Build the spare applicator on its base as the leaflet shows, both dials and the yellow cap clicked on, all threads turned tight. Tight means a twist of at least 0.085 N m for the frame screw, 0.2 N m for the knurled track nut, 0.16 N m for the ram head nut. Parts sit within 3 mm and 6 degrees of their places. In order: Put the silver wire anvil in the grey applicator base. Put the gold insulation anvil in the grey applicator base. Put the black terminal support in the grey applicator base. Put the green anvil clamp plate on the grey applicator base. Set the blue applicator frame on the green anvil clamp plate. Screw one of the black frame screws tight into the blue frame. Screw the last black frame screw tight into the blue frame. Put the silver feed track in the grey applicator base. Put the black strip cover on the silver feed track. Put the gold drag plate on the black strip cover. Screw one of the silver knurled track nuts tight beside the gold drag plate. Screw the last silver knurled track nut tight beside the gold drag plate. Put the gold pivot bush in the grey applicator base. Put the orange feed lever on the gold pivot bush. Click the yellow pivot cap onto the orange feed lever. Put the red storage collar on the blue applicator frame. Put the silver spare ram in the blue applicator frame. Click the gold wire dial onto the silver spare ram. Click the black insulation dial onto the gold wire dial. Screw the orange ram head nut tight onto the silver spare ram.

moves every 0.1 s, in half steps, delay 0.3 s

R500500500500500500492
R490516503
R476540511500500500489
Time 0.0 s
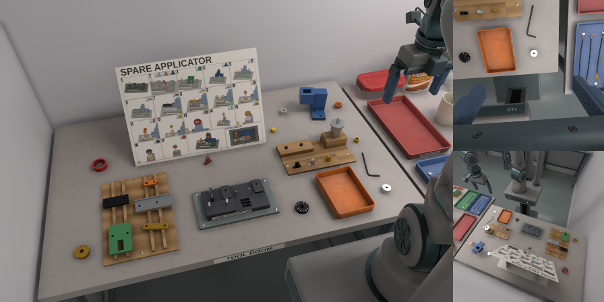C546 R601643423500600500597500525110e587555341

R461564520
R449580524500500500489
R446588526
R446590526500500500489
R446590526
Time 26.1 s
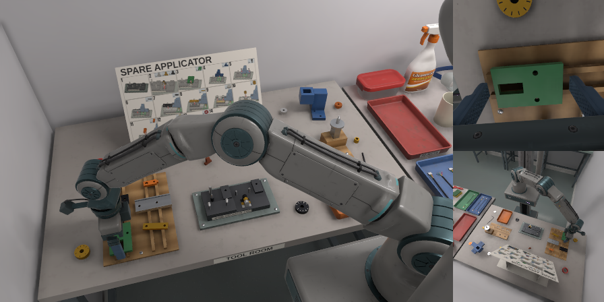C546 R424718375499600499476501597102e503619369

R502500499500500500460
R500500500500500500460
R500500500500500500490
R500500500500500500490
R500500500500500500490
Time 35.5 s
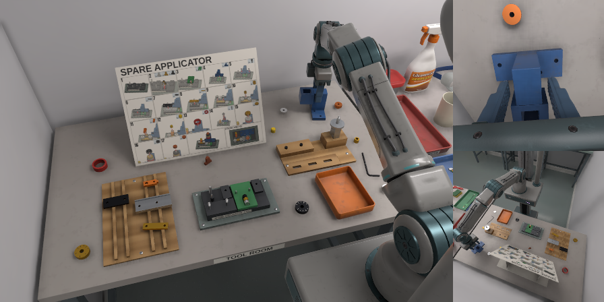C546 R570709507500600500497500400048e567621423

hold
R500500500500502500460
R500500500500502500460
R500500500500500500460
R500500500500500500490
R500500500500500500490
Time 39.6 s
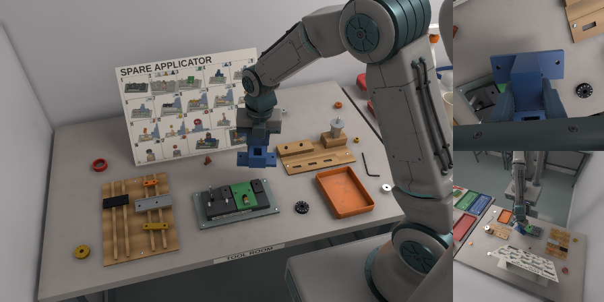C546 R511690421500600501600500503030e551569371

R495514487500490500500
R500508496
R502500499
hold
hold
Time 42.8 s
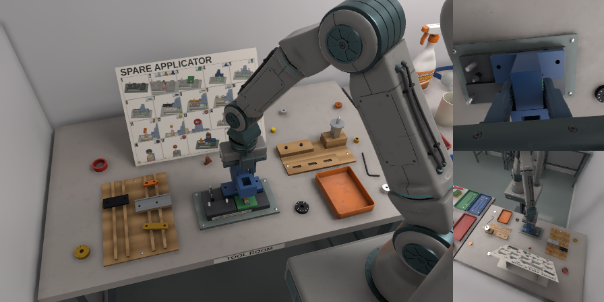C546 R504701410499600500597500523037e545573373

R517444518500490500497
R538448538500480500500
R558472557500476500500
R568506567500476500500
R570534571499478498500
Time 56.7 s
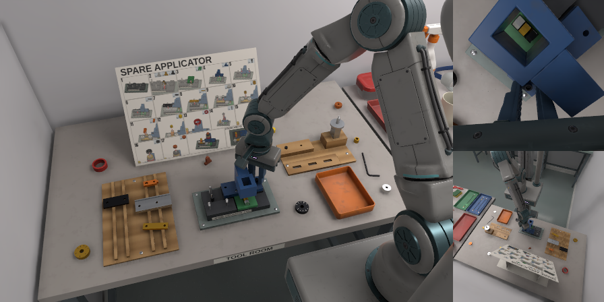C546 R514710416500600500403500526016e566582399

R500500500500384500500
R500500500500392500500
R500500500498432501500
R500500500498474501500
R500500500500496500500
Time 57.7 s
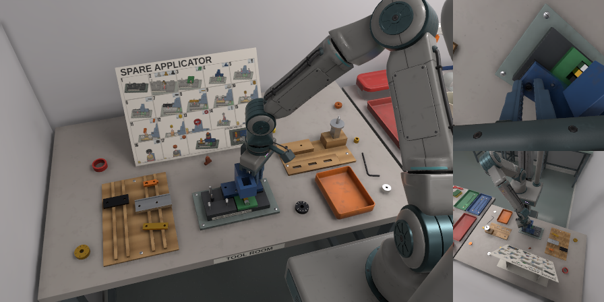C546 R513710417499600500444499417008e577589407

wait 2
R502500499500546500500
R502500499500592500500
R502500499500614500500
R502500499500614500500
R502500499499614498500
R502500499499616498500
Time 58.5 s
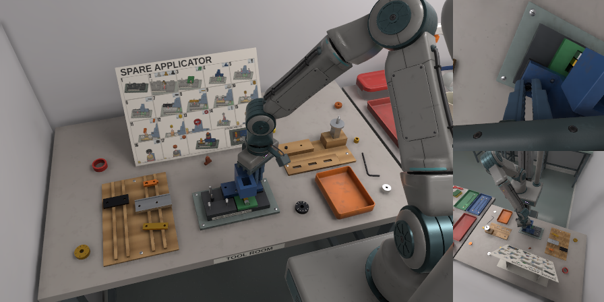C546 R513710417499600500416499446008e572586403

R502500499499616498500
R502500499499614498500
R502500499500614500500
R502500499499614498500
R502500499499614498500
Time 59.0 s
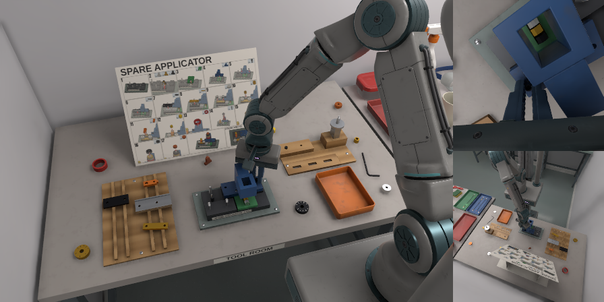C546 R513710417499600500411499545008e563581396

R502500499499614498500
R500500500500614500500
R499500498500614500500
R500500500499614498500
R500500500499614498500
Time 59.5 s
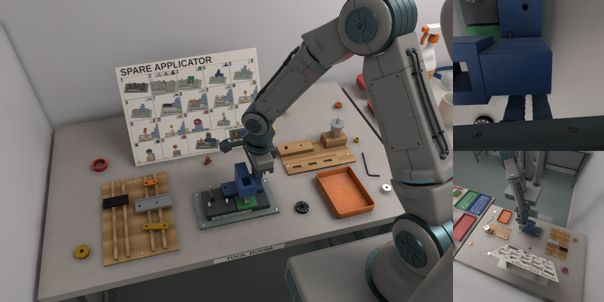C546 R513710417500600500492500600008e555578389

R500500500500614500500
R500500500500614500500
R500500500500614500500
R500500500500614500500
R500500500500614500500
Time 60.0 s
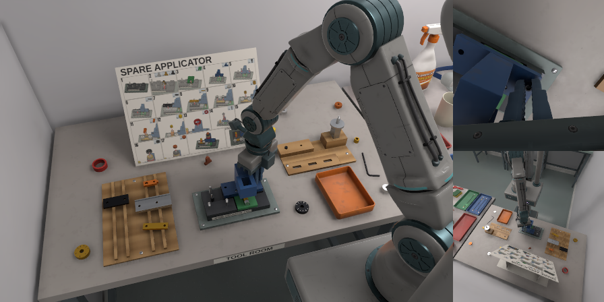C546 R514710417500600499581501558008e547577382

R500500500500614500500
R500500500500614500500
R500500500500614500500
R500500500500614500500
R500500500500614500500
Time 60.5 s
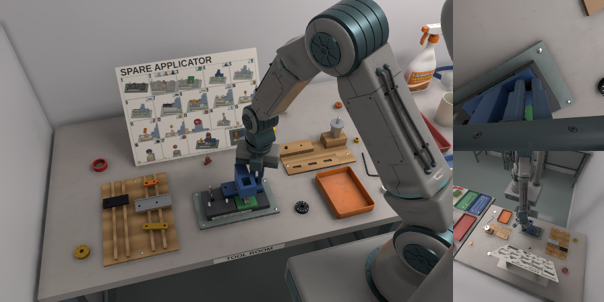C546 R514710417499600500592501460008e539578375

R500500500500614500500
R500500500500614500500
R500500500500614500500
R500500500500614500500
R500500500500614500500
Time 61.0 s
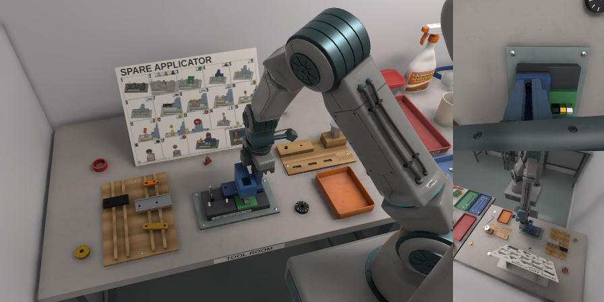C546 R514710417499600500513500401008e530580368

R500500500500614500500
R500500500500614500500
R500500500500606500500e460528465
R500500500500568500500
hold
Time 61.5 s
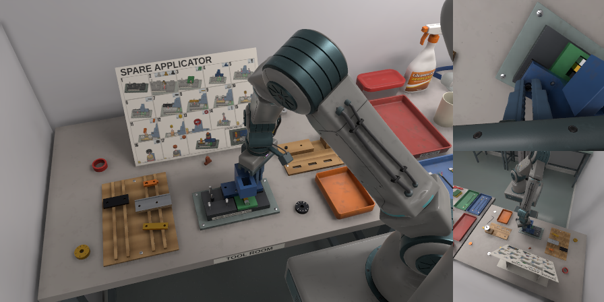C546 R514710417499600501422500438008e521584360

hold
hold
R500500500500500500510
R500500500500500500509
hold
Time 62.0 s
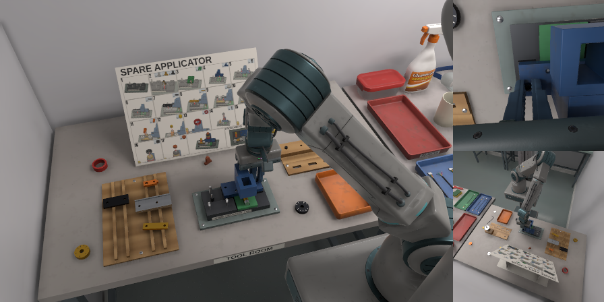C546 R514710417500600501404500474008e518587357

hold
R502500499499476498500
R502500499499432498500
R501500502500398500500
R501500502501386502500
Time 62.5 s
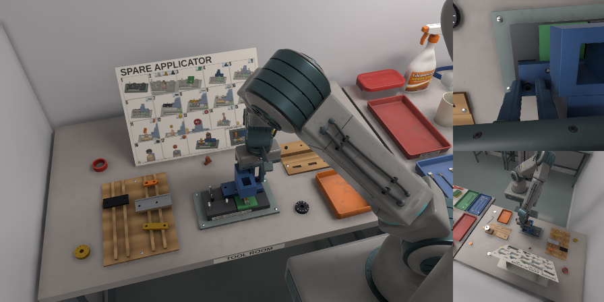C546 R514710417500600501404500472017e518587357

R500500500500386500500
R500500500500386500500
R500500500500386500500
R500498500500386500500
R500500500500386500500
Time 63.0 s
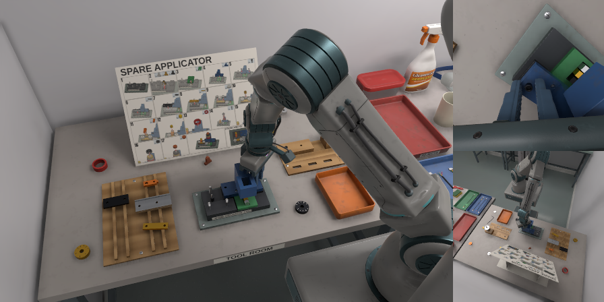C546 R514711417500600501463501407017e527582365

R500500500500386500500
R500500500500386500500
R500498500498386501500
R500498500498386501500
R500500500500386500500
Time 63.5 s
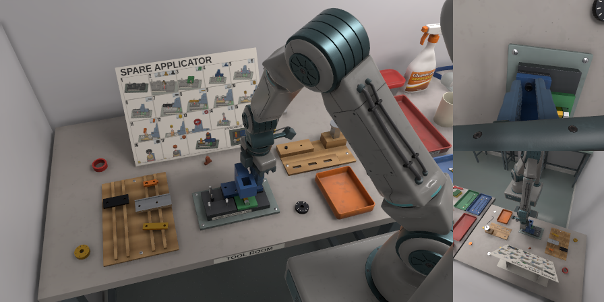C546 R514711417499600501561501421017e535578372

R502500499500386500500
R502500499500386500500
R500500500500386500500
R500500500500386500500
R500500500500386500500
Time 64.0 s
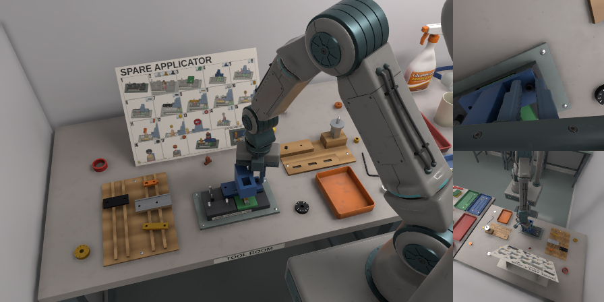C546 R514710417499600499599501511017e544577380

R502500499500386500500
R502500499500386500500
R500500500500388500500
R500500500500388500500
R500500500500386500500
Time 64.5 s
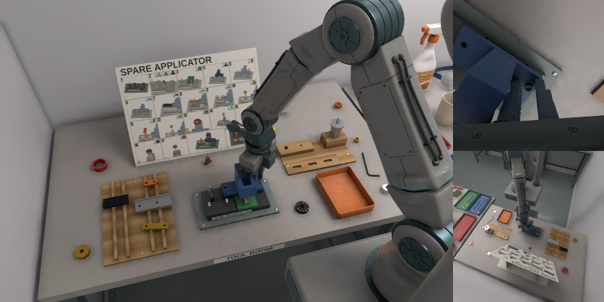C546 R514710417500600499541501591017e552578387

R502500499500386500500
R500500500500386500500
R500500500500386500500
R500500500500386500500
R503500501500386500500
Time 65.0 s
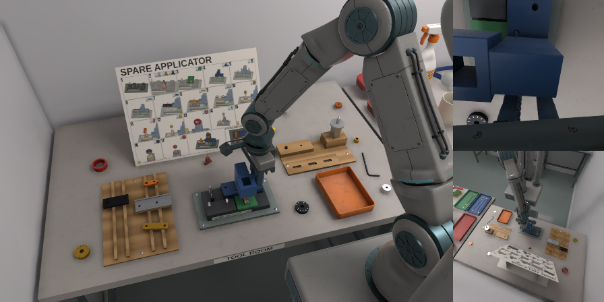C546 R514710416500600500444500583017e560580394

R503500501500386500500
R500500500500386500500
R500500500500386500500
R500500500500386500500
R500500500498386501500
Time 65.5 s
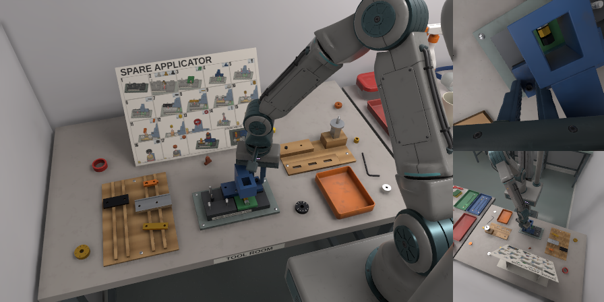C546 R514710417500600501400500494017e569584401

R500500500500410500500
R500500500500454500500
hold
hold
R501500502500502500483
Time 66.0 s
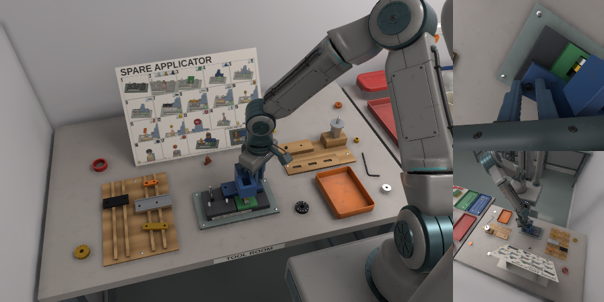C546 R514710417499600501443500418017e576589407

hold
R500500500
hold
hold
hold
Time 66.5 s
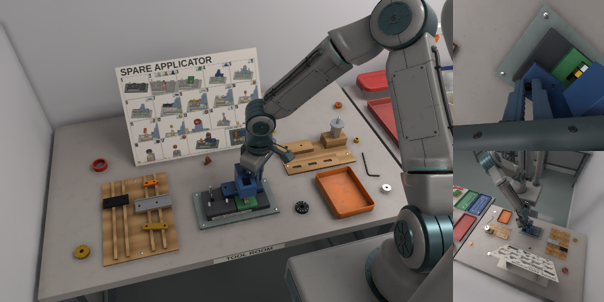C546 R513710417499600500444500417009e576589407

hold
R500500500500544500500
R500500500500590500500
R500500500500614500500
R500500500500616500500
R502500499500614500500
R502500499500614500500
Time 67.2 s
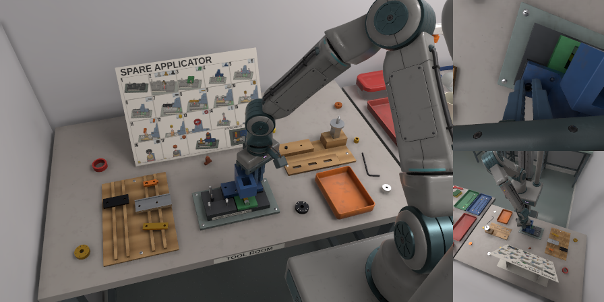C546 R513710416499600500411499455009e571586403

R502500499500614500500
R502500499499614498500
R502500499499614498500
R502500499499614498500
R502500499499614498500
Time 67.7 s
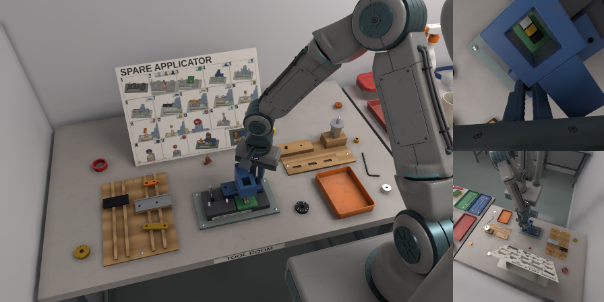C546 R513710417499600500416499554009e563581396

R502500499499614498500
R502500499499614498500
R502500499499614498500
R500500500499614498500
R500500500500614500500
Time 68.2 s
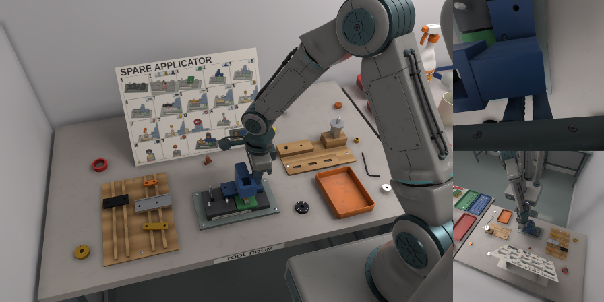C546 R513710417499600499502501600008e554578389

R499500498500614500500
R499500498500614500500
R500500500500614500500
R500500500499614498500
R500500500499614498500
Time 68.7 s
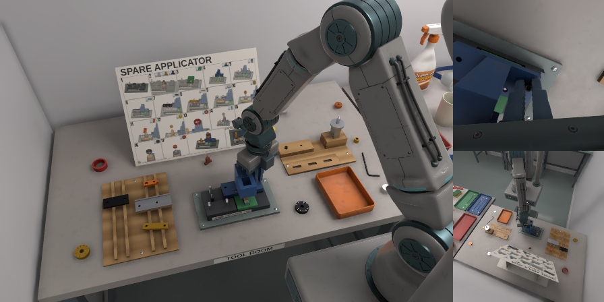C546 R514710417499600499587501549008e546577382

R500500500500614500500
R500500500500614500500
R500500500500614500500
R500500500500614500500
R500500500500614500500
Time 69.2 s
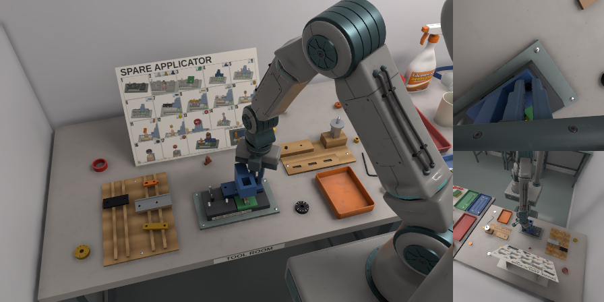C546 R514711417499600499587500451008e539578375

R500500500500614500500
R500500500500614500500
R500500500500614500500
R500500500500614500500
R500500500499614498500
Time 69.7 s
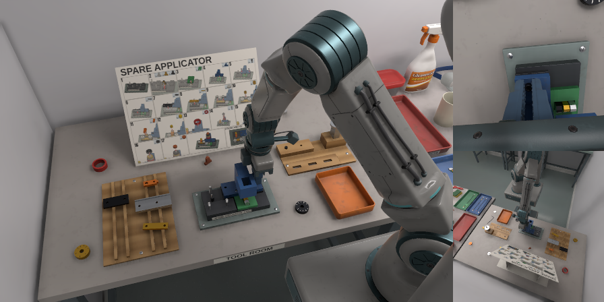C546 R514711417499600500503500400008e530580368

R500500500499614498500
R500500500502614499500
R500500500502606499500
R500500500500568500500
R500500500500526500500
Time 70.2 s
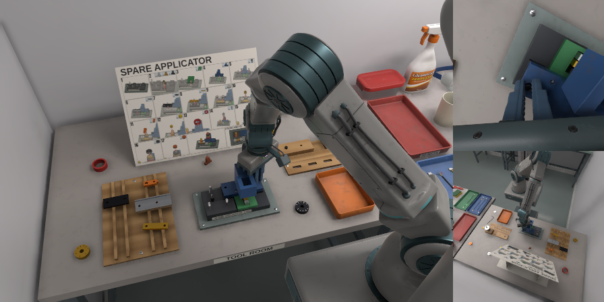C546 R514711417500600501416500446008e521585360

hold
hold
R500500500500500500510
R500500500500500500508
hold
hold
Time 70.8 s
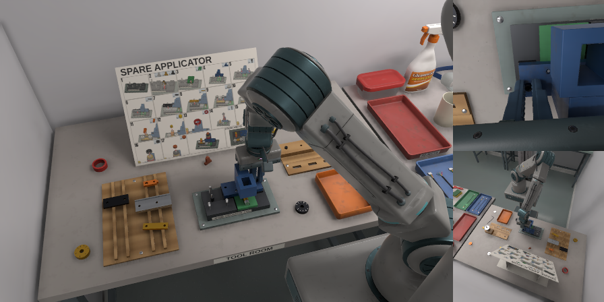C546 R514711417500600501404500474008e518587357

R502500499500492500500
R502500499500454500500
R500500500500412500500
R501500502500390500500
R501500502500386500500
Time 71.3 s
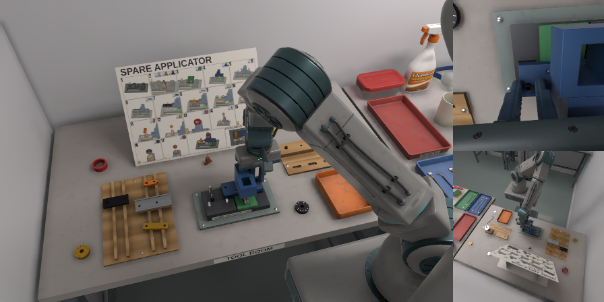C546 R514711417500600501405500469016e519586358

R500500500500386500500
R500498500500386500500
R500498500500386500500
R500500500500386500500
R500500500500386500500
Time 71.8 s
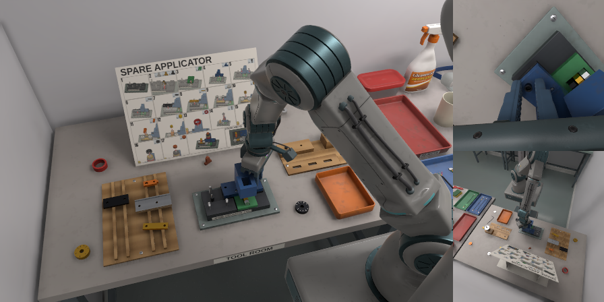C546 R514711417500600501473500404016e528581366

R500500500500386500500
R500500500500386500500
R500500500500386500500
R500500500500386500500
R500500500498386501500
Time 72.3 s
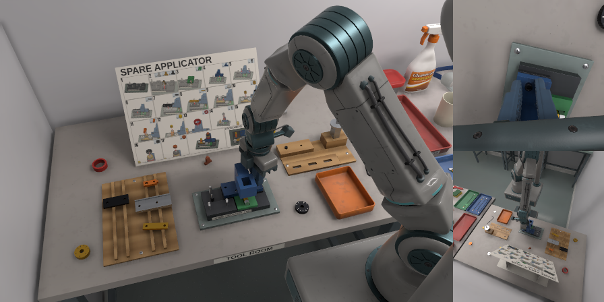C546 R514711417499600500569501427016e537578374

R500500500498386501500
R502500499500386500500
R502500499502386499500
R500500500500386500500
R500500500499386498500
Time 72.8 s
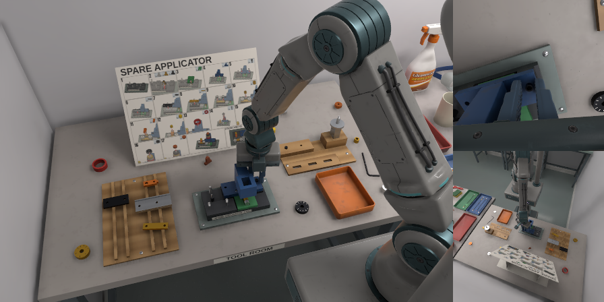C546 R513711417499600499598501521016e545578381

R502500499500386500500
R502498499500386500500
R501498502500388500500
R501500502500388500500
R500500500500386500500
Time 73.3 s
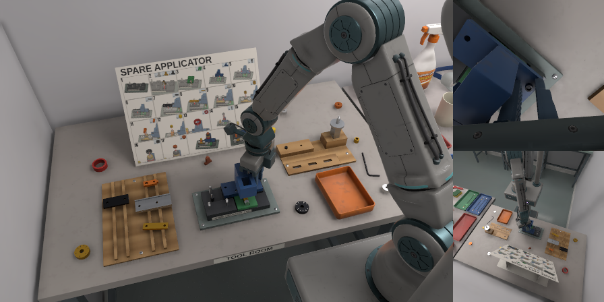C546 R513711416500600500532500595016e553578388

R502500499500386500500
R500500500500386500500
R500502500500386500500
R500500500500386500500
R502500499500386500500
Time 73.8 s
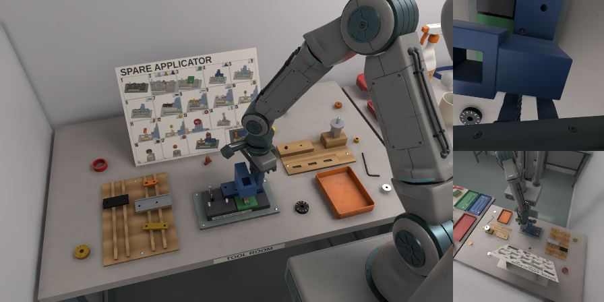C546 R514710417500600500436500577016e561580395

R500500500500386500500
R500500500500386500500
R500500500500386500500
R502500499500386500500
R500500500500394500500
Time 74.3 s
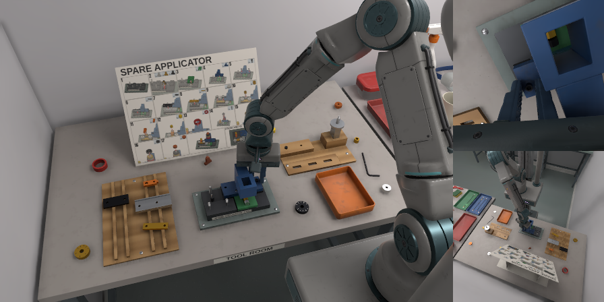C546 R513711416500600501401500484016e570585402

R500500500500432500500
R500500500500472500500
R500500500
R500500500498502501484
hold
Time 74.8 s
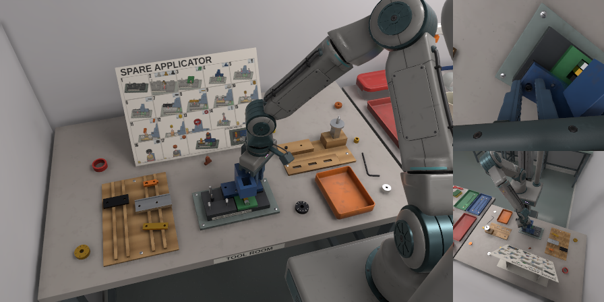C546 R514710417499600501444500417016e576589407

hold
hold
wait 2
R500500500500544500500
R500500500500590500500
R500500500500614500500
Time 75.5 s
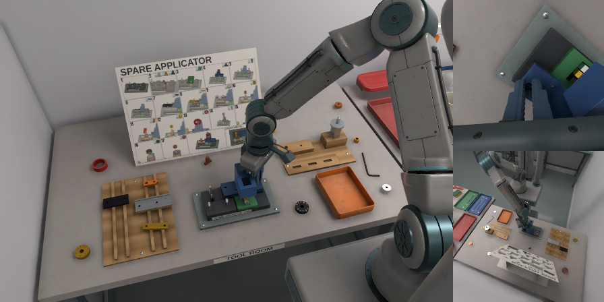C546 R513710416498600500444499417009e577589408

R500500500499614498500
R500500500499614498500
R502500499502614499500
R502500499502614499500
R502500499499614498500
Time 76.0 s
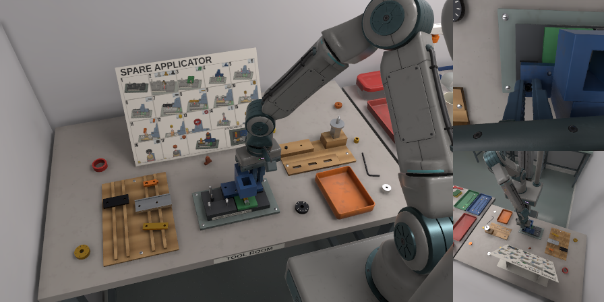C546 R513711416499600500401499484009e568584401

R502500499499616498500
R502500499499616498500
R502500499500614500500
R502500499500614500500
R502500499499614498500
